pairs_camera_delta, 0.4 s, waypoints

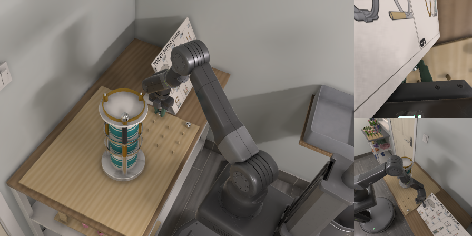R -83 -25 1710, -11 63 76, 83 48 -28, 26. Base. Camera 2066, 11 -63 -76

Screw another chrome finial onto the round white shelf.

position x=+3 y=-17 z=-21 grip=-26 | base forward=+0 left=+0 turn_left=+0.0
